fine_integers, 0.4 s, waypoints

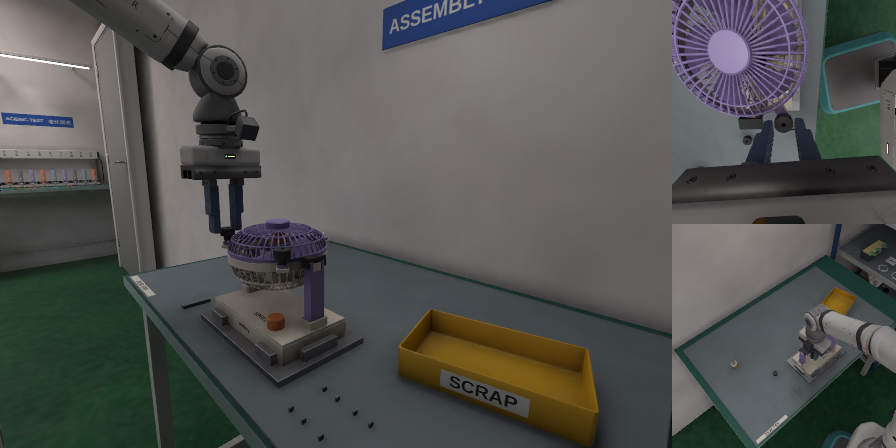R 444 -163 172, -1 0 -100, -98 19 1, 26. Base. Camera 98 -593 275, 83 53 -19, 54 -84 1
44372,-16336,17156,20012,-24178,-91,2562,0,0,0

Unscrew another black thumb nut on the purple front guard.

44352,-16316,17133,21242,-23105,-121,1088,0,0,0
